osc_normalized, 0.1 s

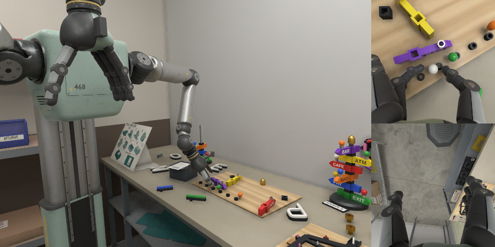R 444 -195 486, 0 0 -100, 0 100 0, 126, tips 0 -75 145, 23 74 147, 0 74 147, -23 74 147. L 248 503 37, 39 32 -86, 63 -77 0, 36, tips 0 27 145, 23 -103 129, 0 -26 147, -23 -102 129. Base. Camera 880 -448 485, -63 77 -13, 78 63 -4

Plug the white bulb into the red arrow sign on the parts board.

[0.000, 0.000, 0.000, 0.000, 0.000, 0.000, -1.00, 0.000, 0.000, 0.000, 0.000, 0.000, 0.000, 0.000, 0.000, 0.000, 0.000, 0.000, 0.000, 0.000, 0.000, 0.000, 0.000, 0.000, 0.000, 0.45, 0.000, -0.013, 0.000, 0.000, 0.000, 0.000, 0.000, 0.013, 0.000, 0.000, 0.000, 0.000, 0.000, 0.000, 0.000]
